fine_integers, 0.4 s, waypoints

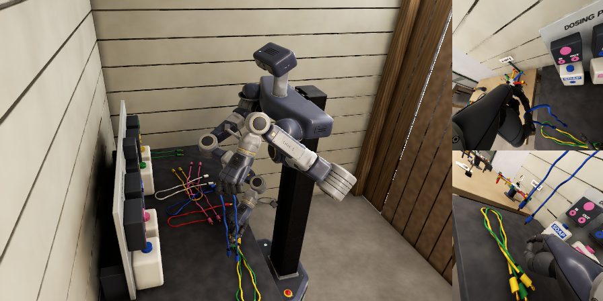R 281 291 51, 24 19 -95, 74 60 30, 0, tips 33 78 94, 29 110 121, 6 41 64, -10 38 59, -22 37 54. L 351 428 395, -7 -5 -100, -80 -59 9, 0, tips 19 -38 107, 22 -55 108, 6 -45 63, -10 -43 56, -22 -42 51. Base. Camera 567 1184 1014, -22 -83 -51, -97 24 2
28104,29062,5069,12822,26899,4168,0,3265,7834,9432,2913,10974,12137,569,4061,6370,-977,3788,5870,-2209,3727,5429,35065,42806,39534,27320,-13872,-561,0,1870,-3794,10653,2156,-5473,10799,644,-4528,6267,-994,-4277,5577,-2217,-4211,5074,0,0,0

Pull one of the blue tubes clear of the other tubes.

28100,29062,5068,12822,26899,4171,0,3255,7864,9487,2905,10969,12140,572,4063,6361,-979,3794,5867,-2195,3729,5418,35056,42802,39551,27321,-13873,-559,0,1882,-4735,10135,2113,-4577,10276,645,-4531,6259,-1001,-4285,5558,-2180,-4218,5070,-1,0,1
